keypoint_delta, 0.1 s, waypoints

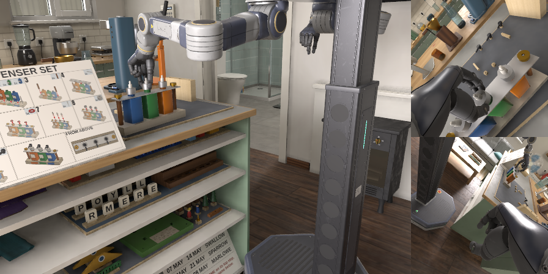R 506 153 1720, 0 100 0, -67 0 -74, 18, tips 15 24 124, 15 70 126, 7 43 74, -10 40 66, -21 39 59. L -218 208 1244, 0 100 -1, 54 -1 -84, 25, tips 16 -26 124, 24 -66 125, 6 -66 125, -10 -41 57, -21 -41 52. Base. Camera 1247, -1 32 95, 100 3 0

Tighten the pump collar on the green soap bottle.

R500500500498500497503500504t500500500i500500500m500500500r500501500l499500500 L501501499474500511524499495t499488497i499507498m500505498r500500500l500500500 B499500500
